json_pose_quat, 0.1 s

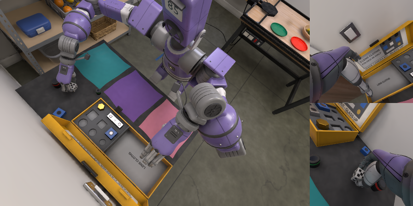R 493 -307 841, -1 0 -100, 90 44 -1, 29, tips 15 23 124, 24 67 126, 6 67 125, -10 42 58. L 493 212 1151, 0 0 -100, -100 0 0, 96, tips 15 12 123, 21 -106 124, 4 -106 125, -13 -107 122. Base. Camera 641 188 1663, -44 -13 -89, -64 73 21
{"right": {"position": [0.493, -0.307, 0.841], "rotation": [0.002, -0.531, -0.847, 0.001], "gripper": 0.029, "thumb": [0.015, 0.023, 0.124], "index": [0.024, 0.067, 0.126], "middle": [0.006, 0.067, 0.125], "ring": [-0.010, 0.042, 0.058]}, "left": {"position": [0.493, 0.212, 1.151], "rotation": [0.001, -0.707, 0.707, -0.001], "gripper": 0.096, "thumb": [0.015, 0.012, 0.123], "index": [0.021, -0.106, 0.124], "middle": [0.004, -0.106, 0.125], "ring": [-0.013, -0.107, 0.122]}, "base": [0.000, 0.000, 0.000]}

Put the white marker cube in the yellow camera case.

{"right": {"position": [0.493, -0.304, 0.869], "gripper": 0.014, "thumb": [0.016, 0.040, 0.120], "index": [0.023, 0.058, 0.123], "middle": [0.006, 0.059, 0.122], "ring": [-0.010, 0.042, 0.056]}}
